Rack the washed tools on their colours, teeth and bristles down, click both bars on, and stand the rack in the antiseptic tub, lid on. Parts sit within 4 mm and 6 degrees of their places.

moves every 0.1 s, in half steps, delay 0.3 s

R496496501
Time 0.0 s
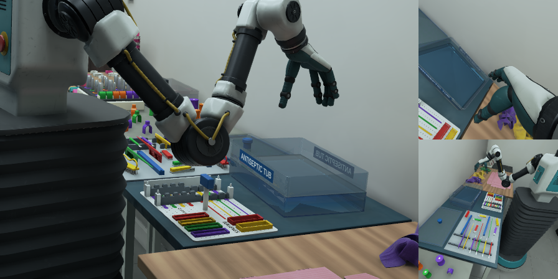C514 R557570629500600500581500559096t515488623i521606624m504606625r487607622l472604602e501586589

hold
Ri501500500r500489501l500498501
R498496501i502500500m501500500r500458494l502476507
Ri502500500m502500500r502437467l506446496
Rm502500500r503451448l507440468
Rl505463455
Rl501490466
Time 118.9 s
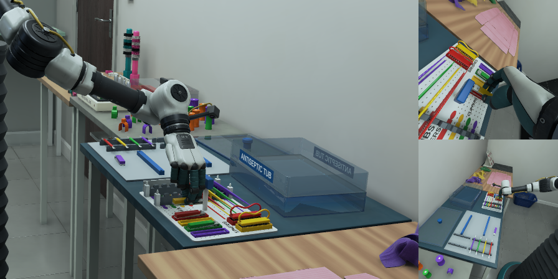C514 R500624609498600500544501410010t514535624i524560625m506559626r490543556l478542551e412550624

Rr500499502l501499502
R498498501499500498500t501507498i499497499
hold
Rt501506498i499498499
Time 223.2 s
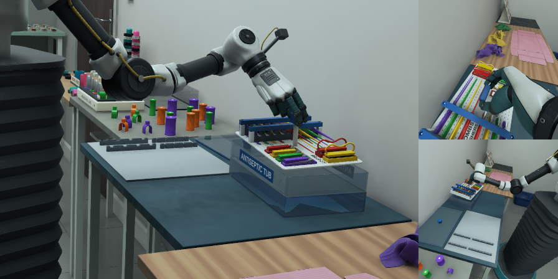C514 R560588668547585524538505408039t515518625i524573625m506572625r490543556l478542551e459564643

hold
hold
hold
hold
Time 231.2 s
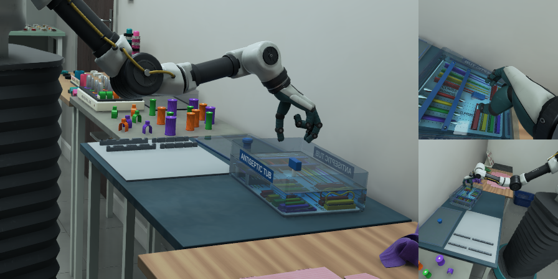C514 R559600675500600501599500516054t515512625i524581625m506581625r490540566l478539560e459562642

B519545489
B514533492
B508520495
hold
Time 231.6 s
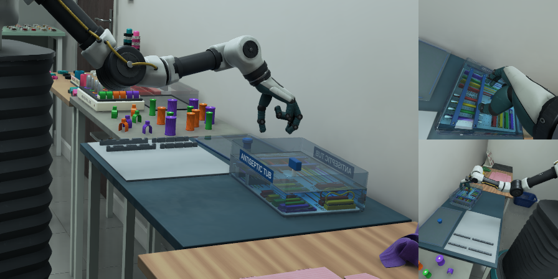C514 R550599691500600500599500513054t515512625i524581625m506581625r490540566l478539560e452562657

hold
hold
hold
hold
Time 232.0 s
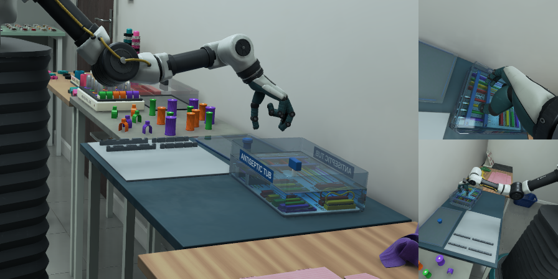C514 R547600697500600500599500511054t515512625i524581625m506581625r490540566l478539560e448562665

hold
hold
hold
hold
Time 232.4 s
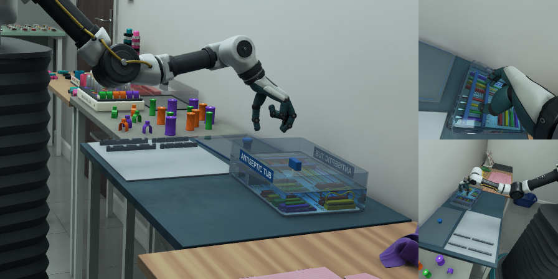C514 R548600696500600500599500511054t515512625i524581625m506581625r490540566l478539560e448562665

hold
hold
hold
R497494503
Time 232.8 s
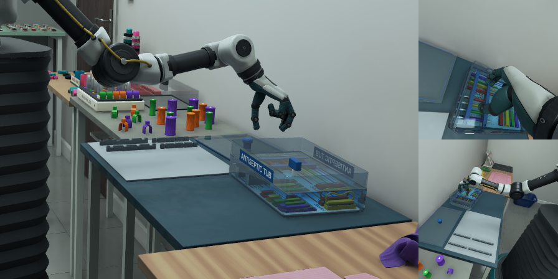C514 R547600696500600500599500511054t515512625i524581625m506581625r490540566l478539560e448561665

Re503506497
R497494500e505512496
Re506520495
Re507520496
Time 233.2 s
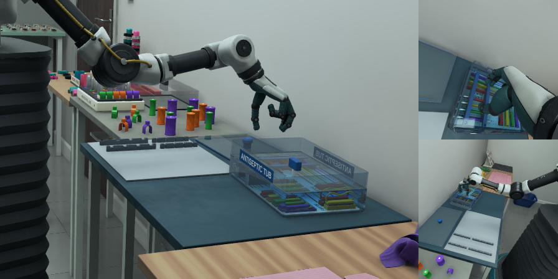C514 R547600697500600500599500511054t515512625i524581625m506581625r490540566l478539560e448562665

Re507524496
Re510526497
R497492500e512530495
Re513532497
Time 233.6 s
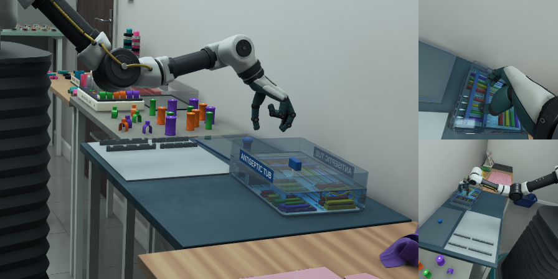C514 R547600696500600500599500511054t515512625i524581625m506581625r490540566l478539560e449566665

Re513534497
Re514534498
Re514534498
Re517534499
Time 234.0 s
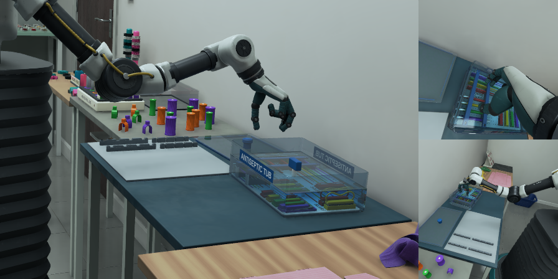C514 R547600696500600500599500511054t515512625i524581625m506581625r490540566l478539560e451573664

Re517534499
Re518534500
Re518532500
Re518532500
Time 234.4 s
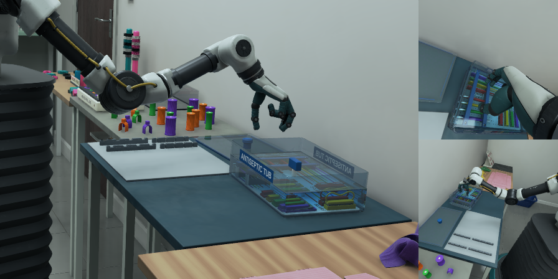C514 R547600696500600500599500511054t515512625i524581625m506581625r490540566l478539560e454580664

Re518532500
Re520532502
R497496500e520532502
Re518528503
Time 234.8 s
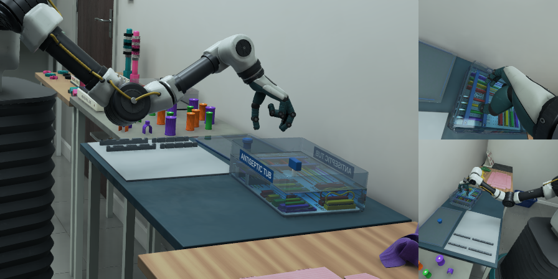C514 R547600696500600500599500511054t515512625i524581625m506581625r490540566l478539560e457587664

Re515524503
Re513516503
R497498500e508514501
R497498500e508510501
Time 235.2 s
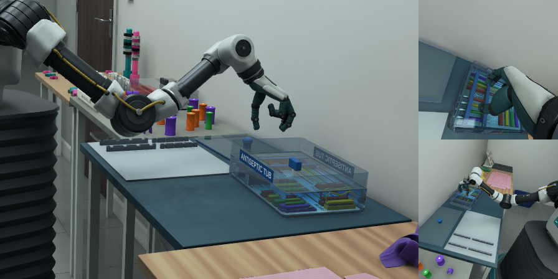C514 R547600696500600500599500511054t515512625i524581625m506581625r490540566l478539560e461593665

Re506508501
hold
hold
hold
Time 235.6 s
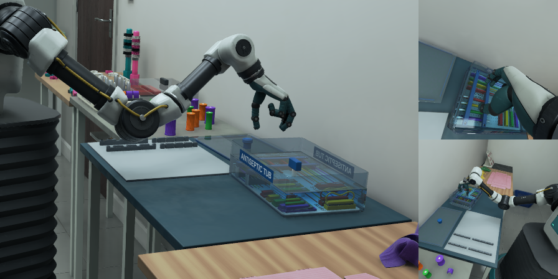C514 R547599696500600500599500511054t515512625i524581625m506581625r490540566l478539560e462596666

hold
hold
Rt509504500i501506500m500502501r500500501
Rt536523496i501520498m500514502r499499511l501500502
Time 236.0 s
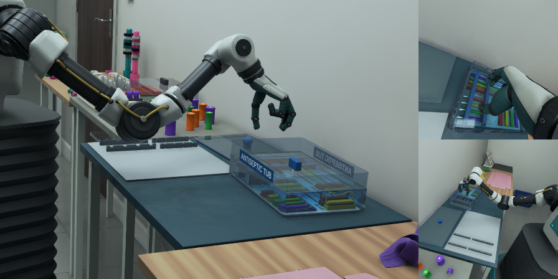C514 R547599696500600500599500511054t515512625i524581625m506581625r490540566l478539560e462595666

Rt552546482i502544486m500539499r497515540l499502520
Rt543563465i502547478m499557485r493561551l491531543
Rt507568455i502537476m498548481r493595524l482574529
Rt488548466i501518485m498526484r495586489l483578502
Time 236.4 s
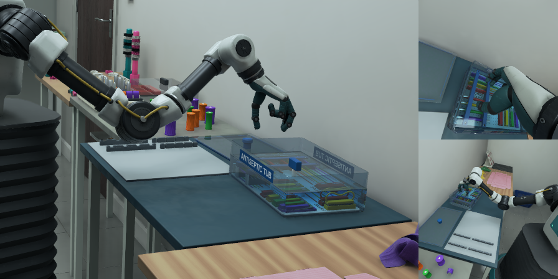C514 R548600696500600500599500511053t540525624i525596624m506591627r490538574l479538562e462596666

Rt490521484i500509492m499509492r499546477l489549482
Rt493504499i498497503m500499500r500513490
Rt497490508i492472522m499469516r501489508l499500500
Rt490477513i490439530m499424511r503440520l503475515
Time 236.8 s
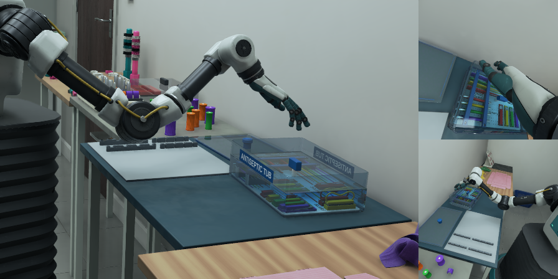C514 R547600696500600500599500511029t563600576i527641599m504647609r482637605l461614594e462596666

Rt480464509i494418519m501406472r506406492l512434508
Rt468457498i499436504m503435454r506420459l516425476
Rt474466494i501467497m502476462r503461453l511450459
Rr501492474l506486468
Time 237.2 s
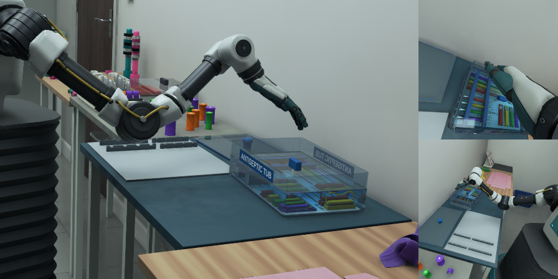C514 R547600696500600500599500511000t553585587i517599626m503588624r485600620l463603599e462596666

Rt494494497i500496499m500499494r501499492l503499489
Rt498498499i500496499m500500496r500500494l501500495
R502500496502500499500t499499498m500500497l501500497
R510504487502500496500t499499498
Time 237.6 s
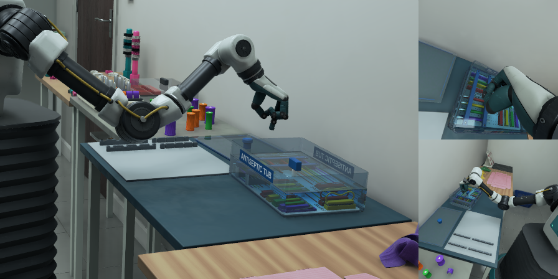C514 R547600696500600500599500511000t524545583i517551625m506544578r490540571l477539563e462596666

R522510471502500493500t499499498
R537514456504502489500t498500499
R552520438507502484500
R562524422509502479500
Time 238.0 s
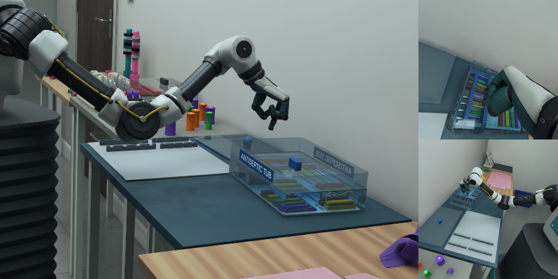C514 R549600695501600501599499511000t523544582i517548625m506544574r490540566l477539560e462596664

R565526409509502477500
R562528406509502477500
R552528410508502478500
R539526418507502481500
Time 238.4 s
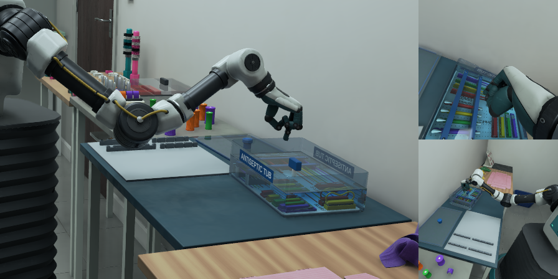C514 R561605682513599505599487510000t521544581i517548625m506544574r490540566l478539560e462594648

R524526433506500485500
R515526446504500489500
R509524464502500493500
R503518479
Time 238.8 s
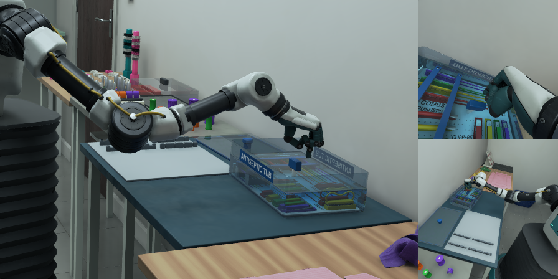C514 R571612665526596510596473508000t521544581i517548625m506544574r490540566l478539560e460591635

R499510493500500497500
hold
hold
R497496500
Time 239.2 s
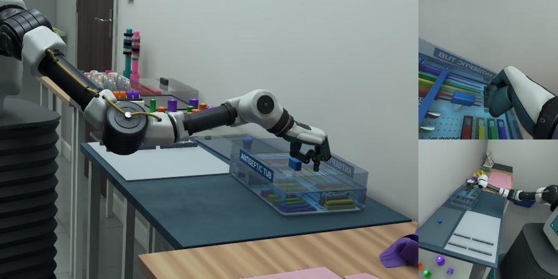C514 R574616658529595512595470508000t521544581i517548625m506544574r490540566l478539560e458591632

hold
hold
hold
hold
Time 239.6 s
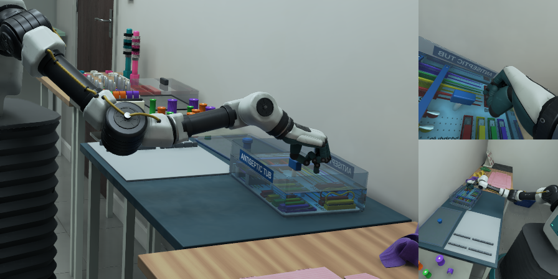C514 R574617658530595512595469508000t521544581i517548625m506544574r490540566l478539560e458591632

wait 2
R493508498
R493522498
R493534498
R496536498
R496530501
R496520501
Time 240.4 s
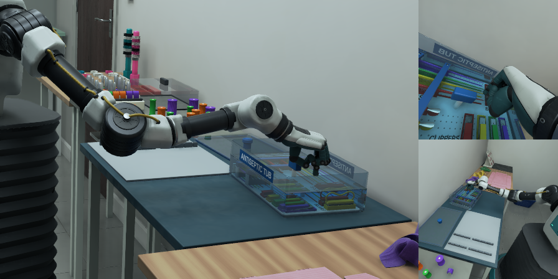C514 R573619658530595512595469508000t521544581i517548625m506544574r490540566l478539560e457592631

R498510501
R500506500
R503500503
R504496505
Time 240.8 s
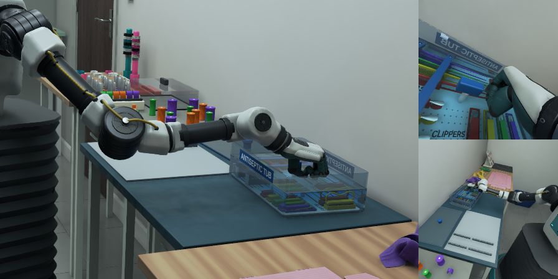C514 R573626658530595512595469508000t521544581i517548625m506544574r490540566l478539560e456595633

R504494505
hold
R496494498
R490496498
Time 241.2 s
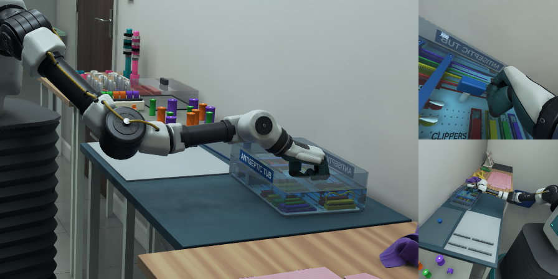C514 R574627658530595512595469508000t521544581i517548625m506544574r490540566l478539560e457595636

R485496494
R482496494
R483494496
R487496497
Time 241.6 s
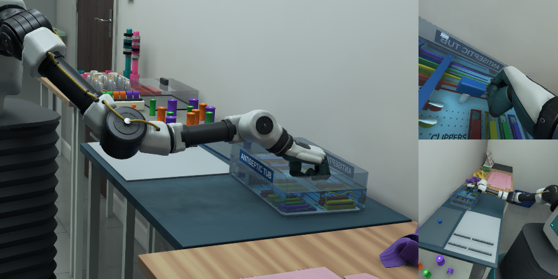C514 R574627658530595512595469508000t521544581i517548624m506544574r490540566l478539560e457595634

R494494499
R498494501
R504486502
R511480504500504500500
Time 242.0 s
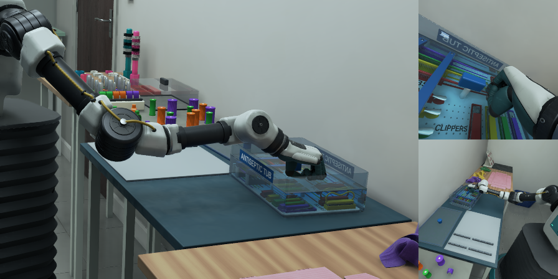C514 R572627657530595512595469507000t521544581i517548625m506544574r490540566l478539560e455595631

R536480512500514500500
R559488524500524500500
R557498528500522500500
R529508520
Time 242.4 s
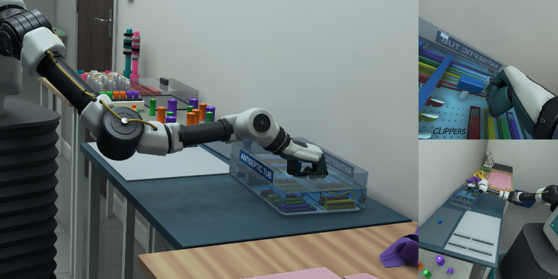C514 R574625657530595511595469506000t521544581i517548625m506544574r490540566l478539560e458594636

R505510506
R493506498
R492500496
R490498498
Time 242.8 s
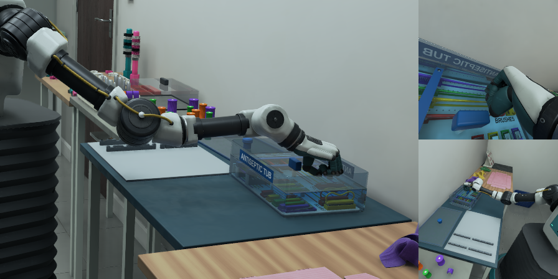C514 R583627661531595508595470495000t521544581i517548625m506544574r490540566l478539560e464592652

R489496499
R489496499
R494496499
R500496500
